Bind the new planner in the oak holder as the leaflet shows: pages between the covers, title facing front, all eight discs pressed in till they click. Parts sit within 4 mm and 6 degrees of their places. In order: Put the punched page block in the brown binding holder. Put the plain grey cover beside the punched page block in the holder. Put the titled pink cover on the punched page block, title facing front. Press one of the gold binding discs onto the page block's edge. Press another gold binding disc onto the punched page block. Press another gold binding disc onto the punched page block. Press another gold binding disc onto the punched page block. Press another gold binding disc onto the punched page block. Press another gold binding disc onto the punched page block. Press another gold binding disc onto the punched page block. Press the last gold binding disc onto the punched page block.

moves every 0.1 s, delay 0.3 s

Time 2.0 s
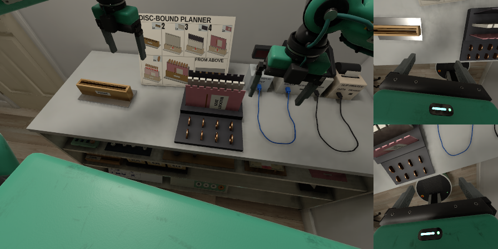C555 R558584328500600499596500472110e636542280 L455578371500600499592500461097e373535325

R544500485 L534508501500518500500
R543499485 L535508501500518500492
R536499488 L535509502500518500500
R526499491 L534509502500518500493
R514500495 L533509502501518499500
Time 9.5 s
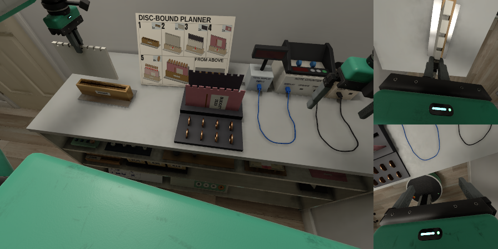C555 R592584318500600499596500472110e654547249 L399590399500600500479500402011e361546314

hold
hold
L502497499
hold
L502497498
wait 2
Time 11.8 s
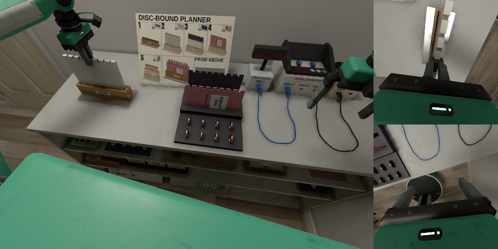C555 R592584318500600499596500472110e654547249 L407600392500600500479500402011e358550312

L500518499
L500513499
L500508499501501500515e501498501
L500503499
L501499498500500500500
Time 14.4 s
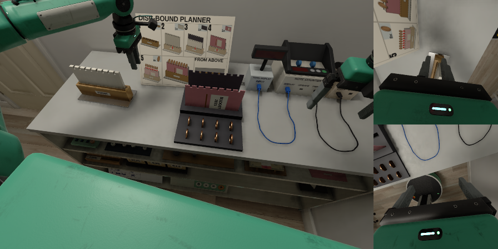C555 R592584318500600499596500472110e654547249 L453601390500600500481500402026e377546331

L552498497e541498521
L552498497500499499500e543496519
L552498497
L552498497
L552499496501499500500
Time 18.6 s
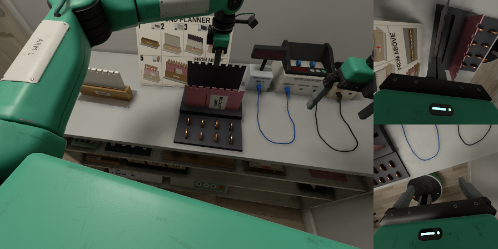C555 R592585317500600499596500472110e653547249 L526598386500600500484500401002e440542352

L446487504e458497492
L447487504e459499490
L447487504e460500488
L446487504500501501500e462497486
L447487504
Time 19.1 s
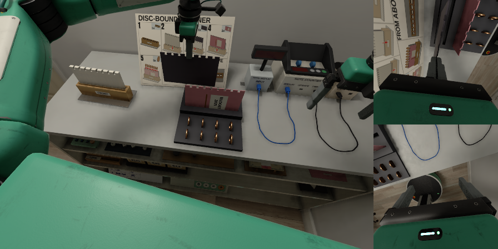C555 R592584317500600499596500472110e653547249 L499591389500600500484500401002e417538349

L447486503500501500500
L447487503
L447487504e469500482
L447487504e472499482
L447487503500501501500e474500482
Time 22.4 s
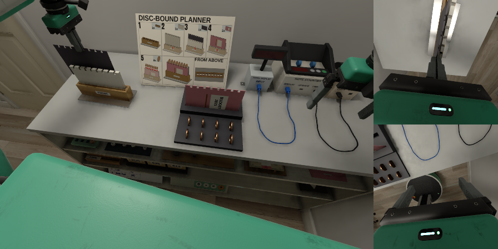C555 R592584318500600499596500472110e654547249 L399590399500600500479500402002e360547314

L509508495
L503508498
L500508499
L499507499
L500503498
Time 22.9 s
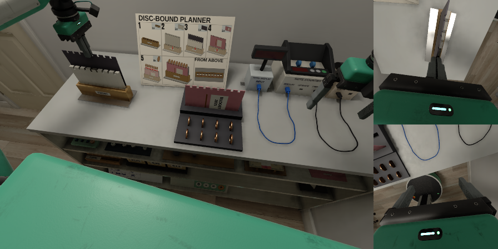C555 R592584318500600499596500472110e654547249 L407594395500600500479500402002e360548314

hold
hold
L500499499
hold
hold
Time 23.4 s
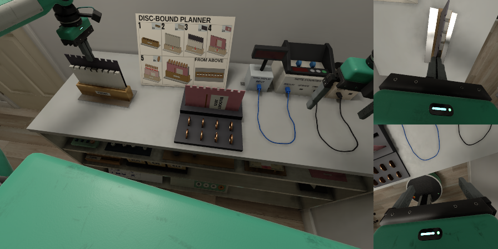C555 R592584318500600499596500472110e654547249 L407597394500600500479500402002e360549314

L500510499
L500520500
L500519500
L500512499500500500516
L501505499
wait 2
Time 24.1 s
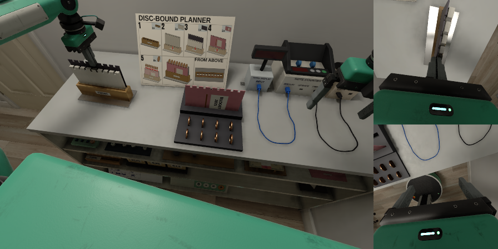C555 R592584318500600499596500472110e654547249 L407604395500600500479500402002e360550314

hold
hold
L500494499
L503489498
L521491493
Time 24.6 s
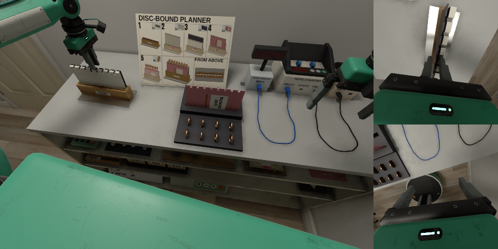C555 R592584318500600499596500472110e654547249 L407605395500600500479500402018e360551314

L540496489e510495512
L549498487500499500500e513493515
L552497487500499500503e516494518
L552497486e518494519
L551498486
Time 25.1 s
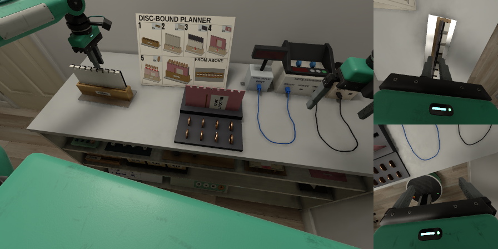C555 R592584318500600499596500472110e654547249 L416603393500600500479500402018e362549316

L551498486500499499500
L552498486
L552498486
L551497487500499500500e530492523
L551498486
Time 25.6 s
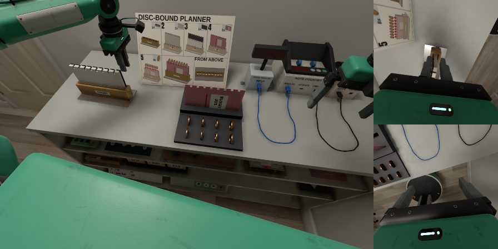C555 R592584318500600499596500472110e654547249 L444601385500600500481500402021e371546326

L551498486
L551498486500499499500
L551498487e538495520
L551498487e541494519
L551498486500500500503e541496517
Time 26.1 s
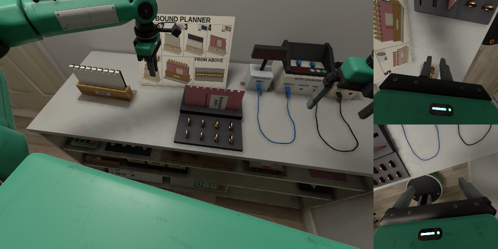C555 R592584318500600499596500472110e654547249 L472601378499600500482500402021e387543338

L551498486500499500500e543496515
L551498486
L551498486
L549498486500499499500
L541498488e540499506
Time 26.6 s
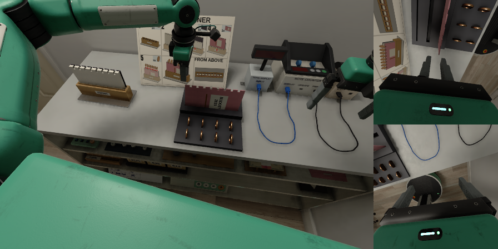C555 R592584317500600499596500472110e653547249 L503600370499600500484500401024e415540349

L530498491e530497503
L516498495
hold
hold
hold
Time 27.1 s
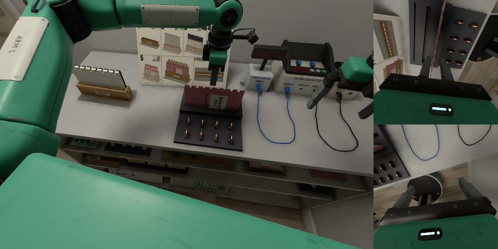C555 R592584317500600499596500472110e653547249 L523600364499600500485500401024e431539351

hold
hold
L499500499
L498500499
hold
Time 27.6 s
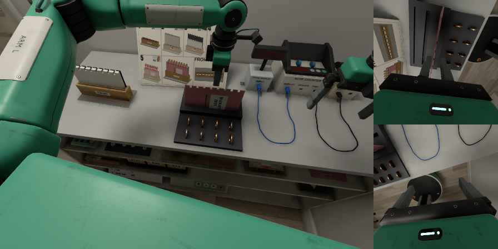C555 R592584317500600499596500472110e653547249 L525600364500600500485500401024e432539351

hold
hold
L498507500
L498515500
L498519500
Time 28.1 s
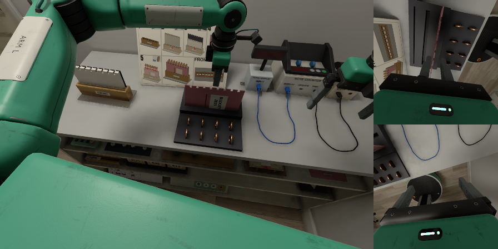C555 R592584317500600499596500472110e653547249 L525600364500600500485500401024e432540351

L499517499
L499513499
L499508499
hold
hold
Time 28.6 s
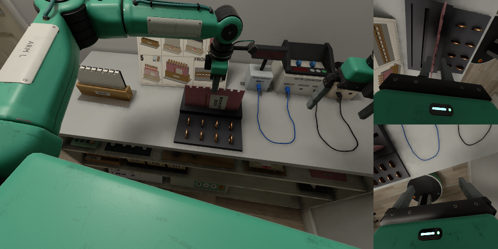C555 R592584317500600499596500472110e653547249 L524608364500600500485500401024e432544352

L499499499500500500476
hold
hold
hold
hold
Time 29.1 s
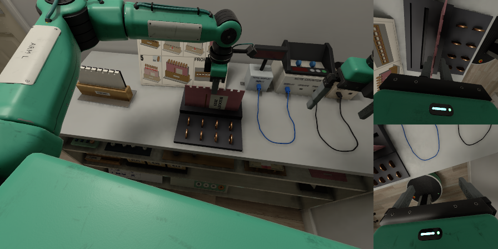C555 R592584317500600499596500472110e653547249 L524610364500600500485500401009e432545352

hold
L499489500
L499478500
L499471499e501485498
L495469499e497483497
L479477502e481489496
L460488505500501500500e464497495
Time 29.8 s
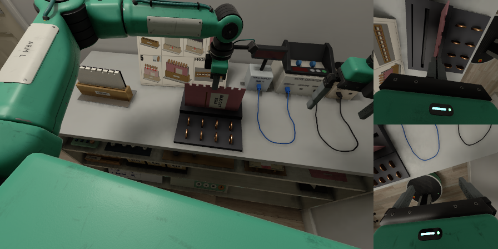C555 R592584317500600499596500472110e653547249 L524605364500600500485500401002e432543352

L450493507e456501493
L448493507e455501490
L448493506e457501488
L448493506500501500500e455502485
L449493506e459502484
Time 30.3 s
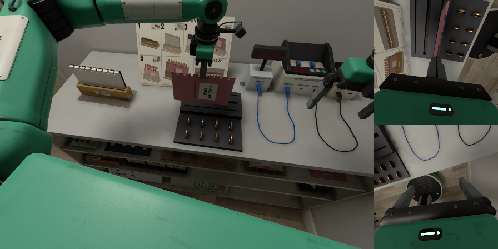C555 R592584317500600499596500472110e653547249 L508595366500600500484500401002e413538348

L448493507e460503482
L448493507500501501500e463503481
L448494506e463505479
L449495506e465506478
L449496507e467506477
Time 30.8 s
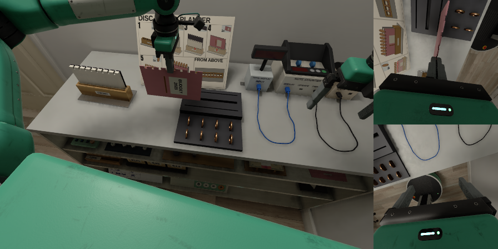C555 R592584317500600499596500472110e654547249 L480592371500600500483500401002e389539338

L448497507500501500500e469506476
L448497506
L448498506
L449499506500500501500
L449499506500501501500
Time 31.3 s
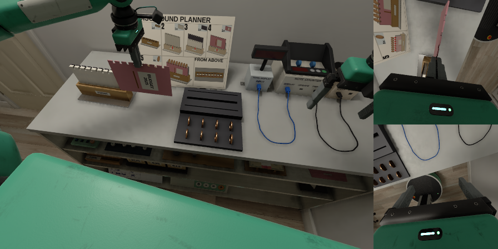C555 R592584317500600499596500472110e654547249 L454590375500600500481500402002e374542327

L449499506
L449498506e482504477
L450498506
L450498506500501501500
L450499506
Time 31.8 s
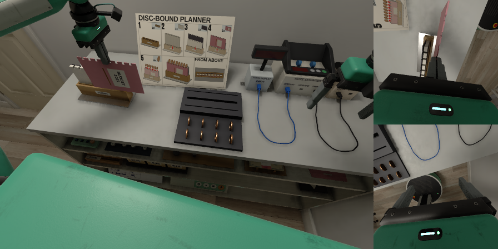C555 R592584318500600499596500472110e654547249 L426590379500600500480500402002e360547314

L458499505
L468498503
L483498501
hold
hold
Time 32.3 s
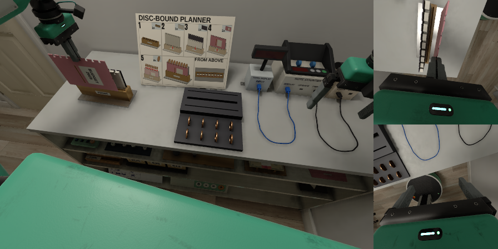C555 R592584318500600499596500472110e654547249 L400590383500600499479499402002e353550304

hold
hold
hold
L501498499
L502498499
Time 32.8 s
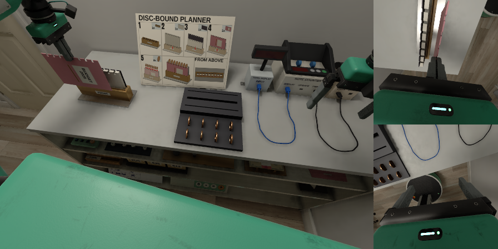C555 R592584318500600499596500472110e654547249 L395590384500600500479500402002e352550302

hold
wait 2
L511501504
L521504510
L524505512
L522505511e511494516
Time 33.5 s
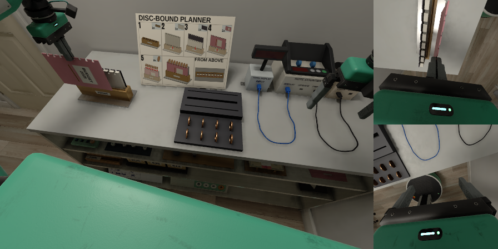C555 R592584318500600499596500472110e654547249 L396590384500600500479500402002e352550303

L513507506
L504508501
R500499498 L500509499
L500508499
L501505499
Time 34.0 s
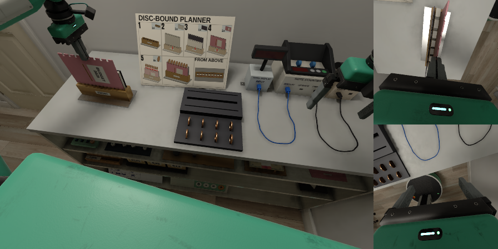C555 R592584318500600499596500472110e654547249 L406593389499600499479499402002e357548310

hold
hold
hold
L500510499
L500521499
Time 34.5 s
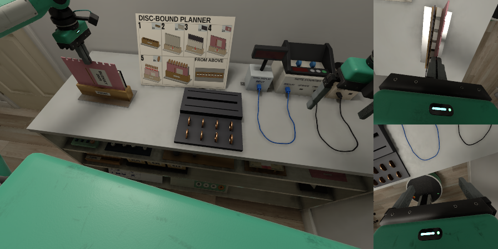C555 R592584317500600499596500472110e654547249 L406597389500600500479500402002e357549310

L500519499
L500512499501500500516
L500505499
hold
hold
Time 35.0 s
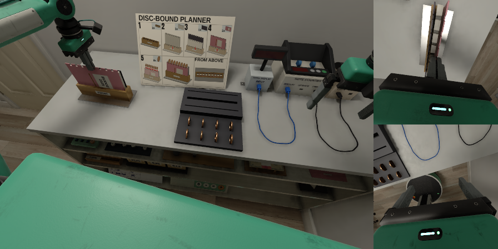C555 R592584317500600499596500472110e654547249 L406605389500600500479500402010e357551310

hold
hold
L500493499
L503488498500499500500
L516491493500492500500
L529496487500486500500
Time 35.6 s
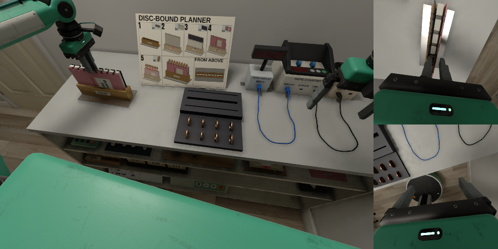C555 R592584318500600499596500472110e654547249 L406605389500600500479500402018e356552310

L536499484500483500500e507494509
L538499483500482500500
L539499483500482499500
L539500483500482499500
L538502483500481500500
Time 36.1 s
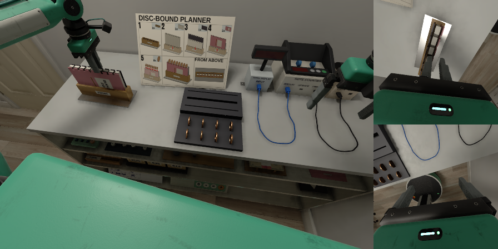C555 R592584318500600499596500472110e654547249 L416603385500600500497500400018e358550312

L538504484500481500500
L538507484500482499500e514496516
L538509483500482499500
L538511483500482500500
L538514484500482500500
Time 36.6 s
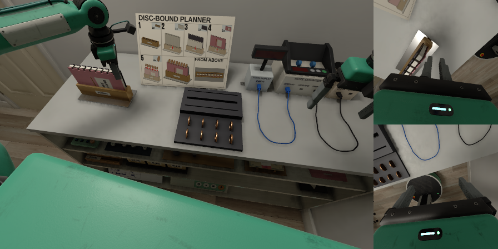C555 R592584318500600499596500472110e654547249 L437604376499600500532501405018e363549318

L538515484500481499500
L538515483500481499500e523499520
L537514483500482499500
L538514483500482499500
L538515483500482499500
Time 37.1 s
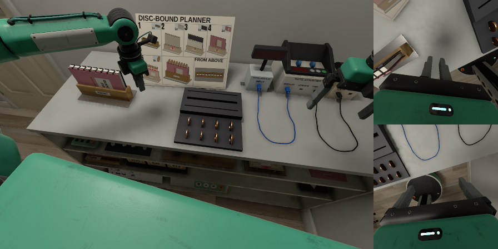C555 R592584317500600499596500472110e654547249 L458611367499600500562501422018e373549328

L538514484500482500500
L537514484500481500500
L538514483500481499500e533503518
L538515483500482499500
L536514484500482500500
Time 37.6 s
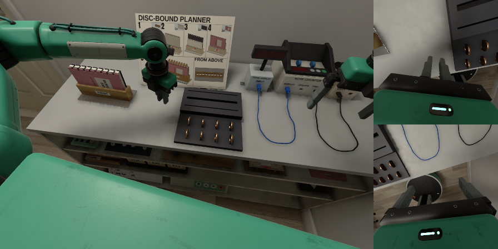C555 R592584317500600499596500472110e654547249 L478619358499600500585501448018e388550339

L531511486500485499500
L523508489500489499500
L512505494500494499500
hold
L499499499
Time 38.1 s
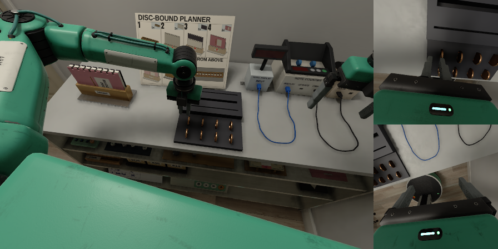C555 R592584317500600499596500472110e653547249 L498627350499600500598501479018e407553348

L499499499500500500500
hold
L499501500
L498510500
L498519500
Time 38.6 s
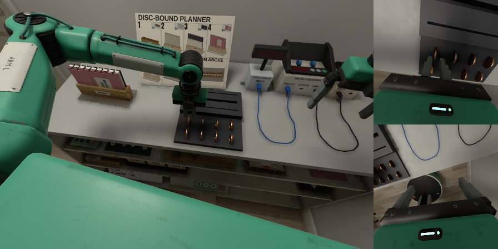C555 R592584317500600499596500472110e653547249 L501628348500600500599500484018e410554349

L498520500
L499516500
L499509499
hold
hold
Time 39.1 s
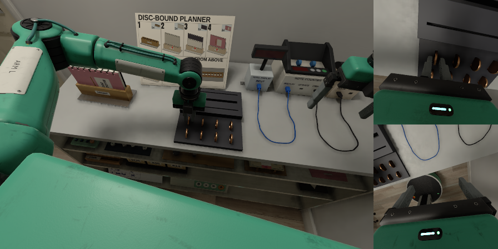C555 R592584317500600499596500472110e653547249 L501635349500600500599500484018e410558349

L500499499500500500482
hold
L499499499
hold
hold
